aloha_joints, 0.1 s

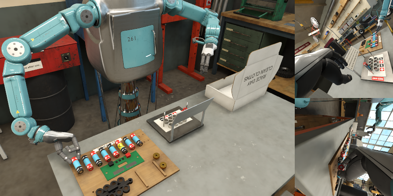R joints 10 77 -60 69 18 52 -23, 375 -495 897, 81 1 -58, 6 99 10, 6, tips 15 32 124, 17 62 126, 7 43 69. L joints 36 68 -47 127 69 -32 -1, 415 164 1084, 24 -31 -92, -56 73 -39, 30, tips 15 -24 124, 24 -69 125, 6 -69 125. Torso joints 425. Base. Camera 994 -622 1557, -66 51 -55, 61 79 0
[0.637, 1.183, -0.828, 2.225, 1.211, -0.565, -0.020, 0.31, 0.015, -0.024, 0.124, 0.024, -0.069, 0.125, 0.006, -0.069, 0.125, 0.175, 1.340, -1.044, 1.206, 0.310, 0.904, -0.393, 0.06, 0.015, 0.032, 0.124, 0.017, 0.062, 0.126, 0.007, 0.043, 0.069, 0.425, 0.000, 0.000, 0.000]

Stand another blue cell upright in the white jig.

[0.636, 1.183, -0.829, 2.224, 1.212, -0.564, -0.021, 0.31, 0.015, -0.024, 0.124, 0.024, -0.069, 0.125, 0.006, -0.069, 0.125, 0.205, 1.460, -1.056, 1.403, 0.300, 0.781, -0.196, 0.00, 0.017, 0.051, 0.118, 0.019, 0.042, 0.119, 0.007, 0.043, 0.067, 0.425, 0.000, 0.000, 0.000]
